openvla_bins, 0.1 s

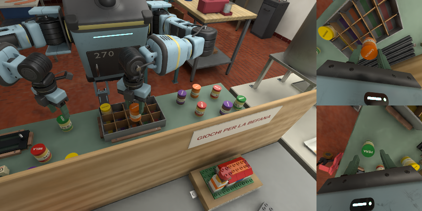R -389 27 676, -6 69 72, 90 34 -26, 61. L -91 10 674, -6 70 72, 91 33 -25, 44. Base. Camera 631, 6 -70 -72

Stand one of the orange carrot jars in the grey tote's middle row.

127 129 129 128 128 128 141 127 130 130 128 128 128 80 128 128 128
